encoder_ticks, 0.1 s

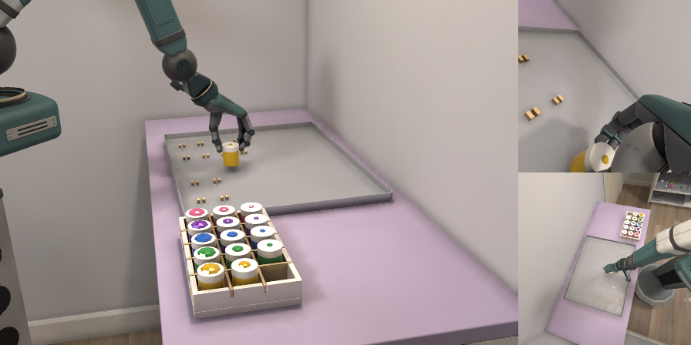R joints 36 35 126 -18 0, 466 -277 67, 0 0 -100, 81 -59 0, 34, tips 15 21 125, 21 68 126, 4 70 126. Torso joints 659. Base. Camera -596 -1022 504, 79 49 -37, 52 -85 -2
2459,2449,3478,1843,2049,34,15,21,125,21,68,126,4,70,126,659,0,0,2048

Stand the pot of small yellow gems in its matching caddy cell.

2509,2406,3500,1865,2050,19,16,32,123,20,62,125,4,66,125,659,0,0,2048
